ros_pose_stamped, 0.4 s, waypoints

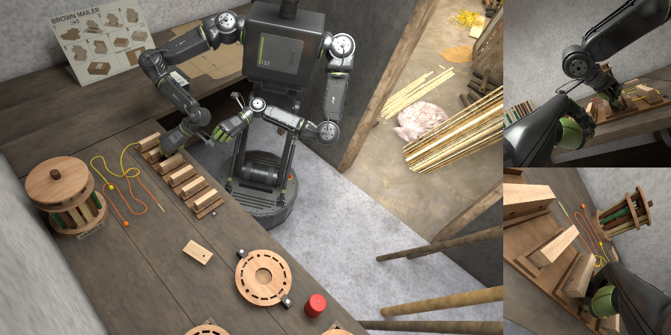R 440 -336 31, -22 -30 -93, 81 -58 0, 0, tips 15 38 125, 16 55 126, 6 44 73, -9 40 65, -21 39 59. L 364 -183 77, 41 -49 -77, -76 28 -58, 0, tips 16 -41 124, 24 -50 125, 6 -50 125, -10 -41 60, -22 -40 55. Base. Camera 1202 59 1001, -63 -6 -77, -20 97 9
right_pose: {position: {x: 0.4401, y: -0.3364, z: 0.0307}, orientation: {x: 0.874, y: 0.448, z: -0.168, w: 0.085}}
right_gripper: {position: 0.0000}
right_thumb: {thumb_x: 0.0149, thumb_y: 0.0382, thumb_z: 0.1246}
right_index: {index_x: 0.0161, index_y: 0.0548, index_z: 0.1260}
right_middle: {middle_x: 0.0062, middle_y: 0.0438, middle_z: 0.0730}
right_ring: {ring_x: -0.0095, ring_y: 0.0403, ring_z: 0.0649}
right_little: {little_x: -0.0210, little_y: 0.0392, little_z: 0.0586}
left_pose: {position: {x: 0.3645, y: -0.1829, z: 0.0771}, orientation: {x: -0.495, y: 0.800, z: -0.336, w: 0.048}}
left_gripper: {position: 0.0000}
left_thumb: {thumb_x: 0.0155, thumb_y: -0.0415, thumb_z: 0.1236}
left_index: {index_x: 0.0236, index_y: -0.0503, index_z: 0.1254}
left_middle: {middle_x: 0.0059, middle_y: -0.0496, middle_z: 0.1246}
left_ring: {ring_x: -0.0096, ring_y: -0.0412, ring_z: 0.0602}
left_little: {little_x: -0.0216, little_y: -0.0401, little_z: 0.0545}
base: {forward: 0.0000, left: 0.0000, turn_left: 0.000}

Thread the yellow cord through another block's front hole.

right_pose: {position: {x: 0.4409, y: -0.3362, z: 0.0335}, orientation: {x: 0.882, y: 0.451, z: -0.117, w: 0.062}}
right_thumb: {thumb_x: 0.0149, thumb_y: 0.0402, thumb_z: 0.1240}
right_index: {index_x: 0.0159, index_y: 0.0529, index_z: 0.1254}
right_middle: {middle_x: 0.0061, middle_y: 0.0437, middle_z: 0.0733}
right_ring: {ring_x: -0.0095, ring_y: 0.0404, ring_z: 0.0647}
right_little: {little_x: -0.0209, little_y: 0.0392, little_z: 0.0586}
left_pose: {position: {x: 0.3643, y: -0.1829, z: 0.0771}, orientation: {x: -0.495, y: 0.800, z: -0.336, w: 0.047}}
left_thumb: {thumb_x: 0.0159, thumb_y: -0.0435, thumb_z: 0.1225}
left_index: {index_x: 0.0233, index_y: -0.0486, index_z: 0.1248}
left_middle: {middle_x: 0.0058, middle_y: -0.0485, middle_z: 0.1240}
left_little: {little_x: -0.0213, little_y: -0.0401, little_z: 0.0546}
base: {forward: -0.0001, left: 0.0000, turn_left: 0.000}
